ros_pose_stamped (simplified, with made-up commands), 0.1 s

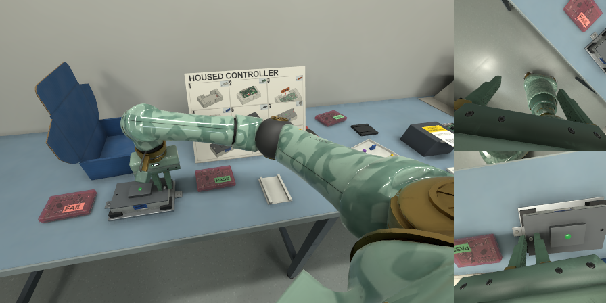R 546 -136 54, 0 -1 -100, 39 92 -1, 16. L 456 242 242, 0 0 -100, 0 -100 0, 110. Base. Head -39 41. Camera 159 -53 495, 58 -47 -66, -63 -78 0
right_pose: {position: {x: 0.5460, y: -0.1363, z: 0.0542}, orientation: {x: 0.198, y: 0.980, z: -0.004, w: 0.003}}
right_gripper: {position: 0.0160}
left_pose: {position: {x: 0.4561, y: 0.2417, z: 0.2424}, orientation: {x: 1.000, y: 0.000, z: 0.000, w: 0.000}}
left_gripper: {position: 0.1100}
base: {forward: 0.0000, left: 0.0000, turn_left: 0.000}
head: {pan: -0.681, tilt: 0.724}

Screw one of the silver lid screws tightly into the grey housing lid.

right_pose: {position: {x: 0.5460, y: -0.1371, z: 0.0526}, orientation: {x: 0.055, y: 0.998, z: -0.008, w: 0.001}}
right_gripper: {position: 0.0000}
left_pose: {position: {x: 0.4561, y: 0.2416, z: 0.2423}, orientation: {x: 1.000, y: 0.000, z: 0.000, w: 0.000}}
base: {forward: 0.0001, left: 0.0001, turn_left: 0.001}
head: {pan: -0.680, tilt: 0.724}
